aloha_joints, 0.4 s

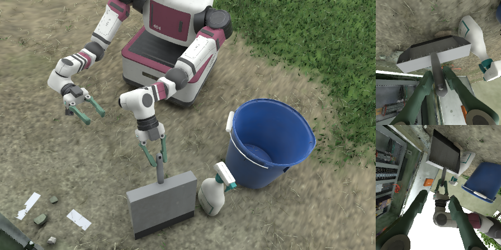R joints 38 17 83 89 -67 -65, 597 -60 285, 34 94 -8, -93 33 -17, 48. L joints 67 -1 46 -30 -94 63, 656 224 287, 40 53 -75, -78 62 2, 21. Torso joints 15. Camera 1105 391 1154, -58 -12 -80, -38 92 13
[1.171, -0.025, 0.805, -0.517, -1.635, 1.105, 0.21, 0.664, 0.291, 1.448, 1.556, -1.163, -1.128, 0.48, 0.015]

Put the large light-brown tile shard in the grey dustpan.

[1.194, 0.020, 0.956, -0.326, -1.821, 0.951, 0.00, 0.664, 0.291, 1.449, 1.556, -1.162, -1.127, 0.48, 0.015]
